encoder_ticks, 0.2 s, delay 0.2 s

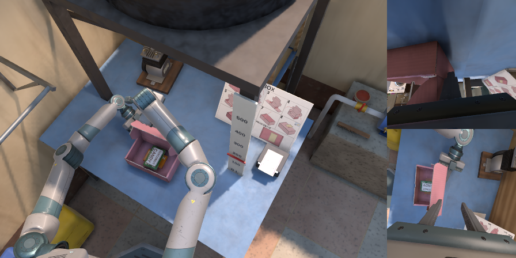R joints 106 4 -87 64 -87 91 -24, 729 55 314, 22 6 -97, 97 -9 22, 61. L joints 68 24 -61 46 118 -89 96, 727 117 67, -22 -79 -57, 97 -21 -9, 0. Torso joints 620. Base. Camera 191 -400 1548, 39 22 -89, 36 -93 -7
3258,2096,1062,2782,1059,3087,1770,61,2821,2322,1354,2566,3386,1038,3137,0,620,0,0,2048

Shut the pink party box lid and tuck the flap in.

3270,2003,1033,2669,1033,3104,1747,62,2822,2323,1352,2570,3388,1040,3139,0,620,0,0,2048
